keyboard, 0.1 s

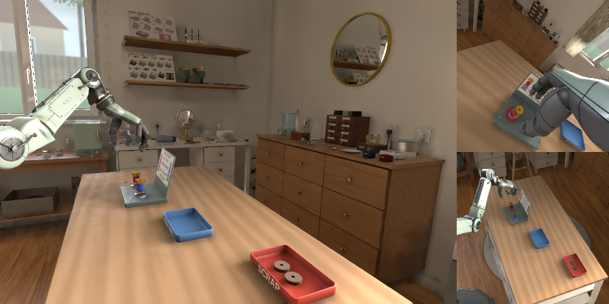R -360 169 980, 0 100 0, 90 0 44, 72, tips 20 10 149, 31 101 151, 8 101 150, -13 48 79. Base. Camera 345, 0 18 98, 100 -2 0

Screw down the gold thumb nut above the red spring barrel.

> a4 r9 s2 q4 z19 thumb 0 -3 0 index 0 3 0 middle 0 4 0
